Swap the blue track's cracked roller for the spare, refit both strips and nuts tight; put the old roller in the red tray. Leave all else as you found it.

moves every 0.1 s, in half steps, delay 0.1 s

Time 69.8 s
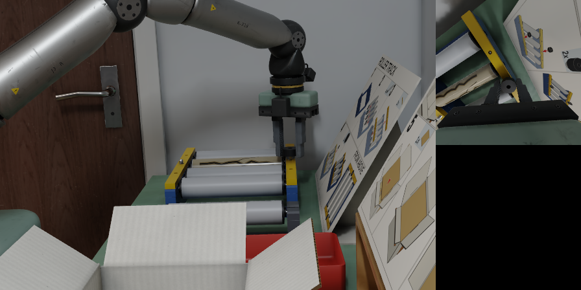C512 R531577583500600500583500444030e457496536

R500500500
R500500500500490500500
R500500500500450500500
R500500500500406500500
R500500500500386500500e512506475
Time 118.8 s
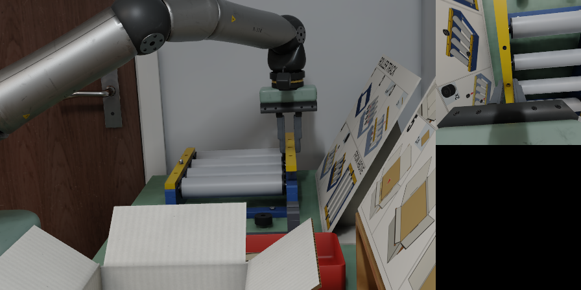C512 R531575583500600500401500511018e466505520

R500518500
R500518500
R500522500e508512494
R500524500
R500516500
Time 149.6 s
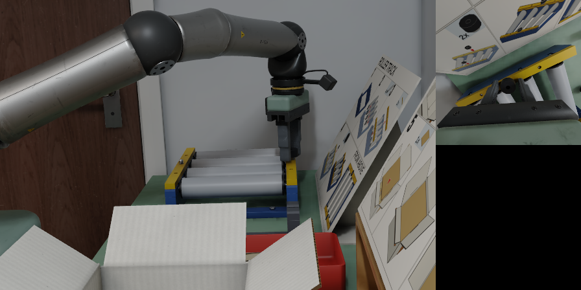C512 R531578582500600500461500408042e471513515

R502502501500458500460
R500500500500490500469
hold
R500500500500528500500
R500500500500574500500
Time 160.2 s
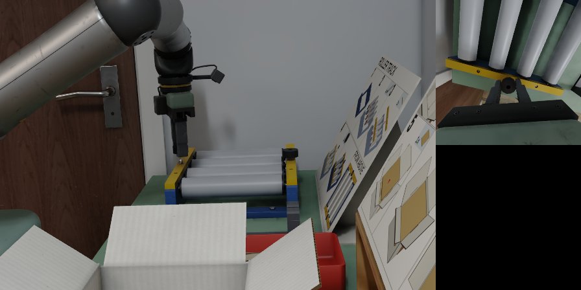C512 R475574589500600500526500403030e465500500

R501500498
hold
hold
R500504500
R502508501
R502510501
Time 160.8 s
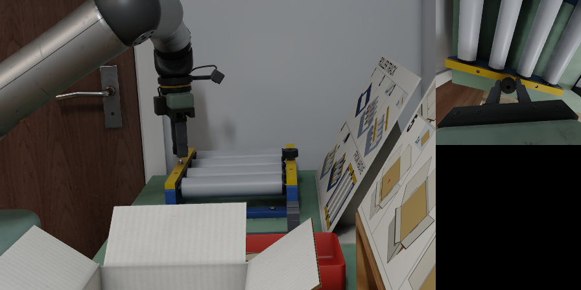C512 R475575589500600500526500403030e465500500

R500510500
R498510499
R500508500500508500500
R500504500500548500500
R500504500500594500500e480468510
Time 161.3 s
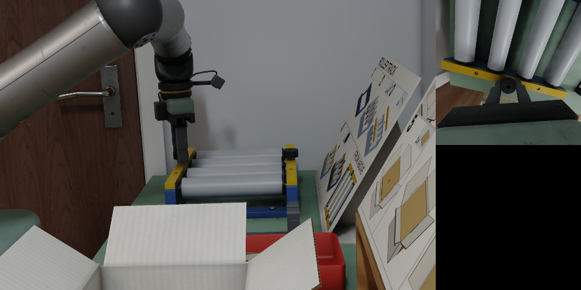C512 R475577589500600500523500403030e465500501

R500504500500614500500
R500504500500616500500e474460517
R500504500500616500500
R501504498500618500500e471462520
R501504498500618500500
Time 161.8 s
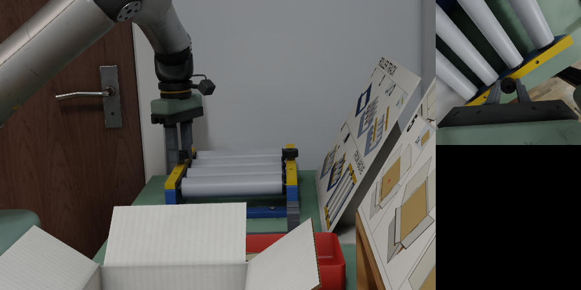C512 R475577589500600500430500428030e458490505

R501504498500618500500
R501504498500618500500e467466525
R501504498500618500500
R499504497500616500500
R499504497500616500500e468474528
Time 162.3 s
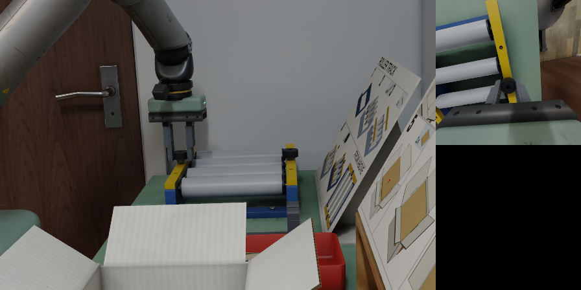C512 R475577589500600500405500532030e449480511

R499504497499618502500
R498504499499618502500
R498504499499618502500
R498504499499618502500e473484525
R498504499500616500500
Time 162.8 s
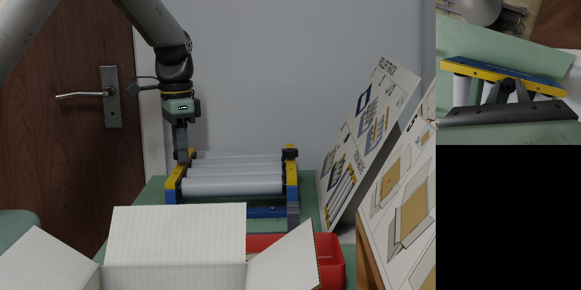C512 R475577589500600500487500599030e439473520

R498504499500616500500
R498504499500618500500
R498504499500618500500e478490522
R498504499500618500500
R498504499500618500500
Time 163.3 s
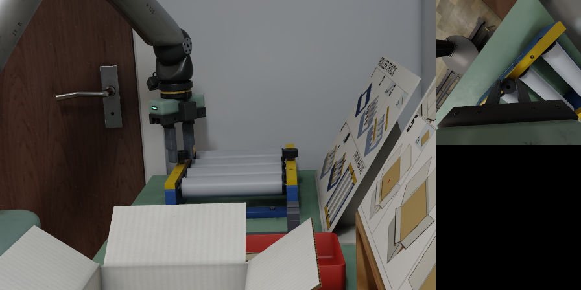C512 R475578589500600500583500556030e432469526

R498504499500616500500
R500504500500608500500
R500504500500568500500
hold
R500504500500504500500
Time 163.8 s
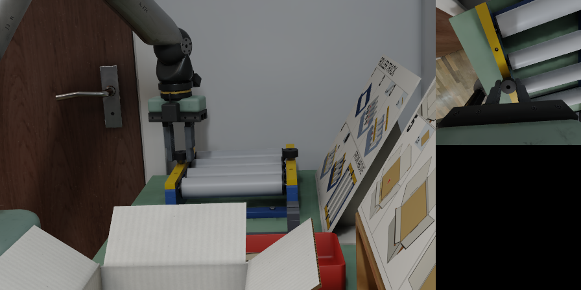C512 R475578589500600500594500465030e427468532

hold
R500504500500502500512
hold
hold
hold
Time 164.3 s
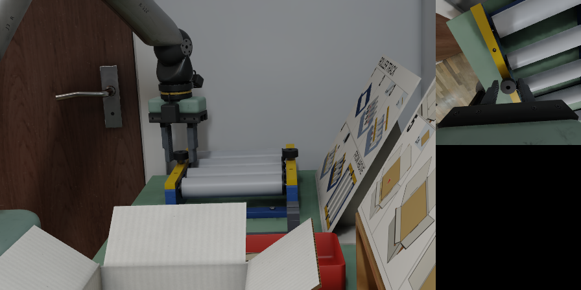C512 R475578588500600500593500462042e427468532

R499498502500490500500
R500500500500450500500e513502485
R500500500500408500500
R501500498500388500500
R500500500500384500500
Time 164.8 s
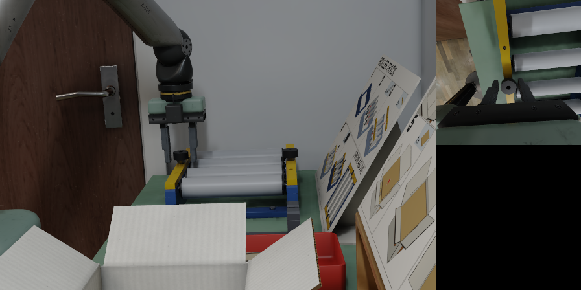C512 R475578588500600500600500499042e429468530

R500500500500384500500e526510472
R500500500500384500500
R500500500499384502500
R500500500499384502500
R500500500500386500500e530516472
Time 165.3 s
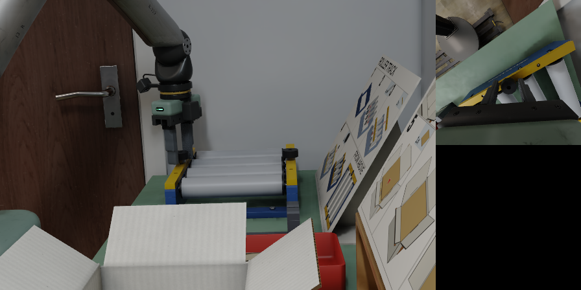C512 R475578589500600500545500590042e435471523

R500500500500384500500
R500500500500384500500
R500500500500386500500
R500500500500386500500e537526470
R500500500500384500500
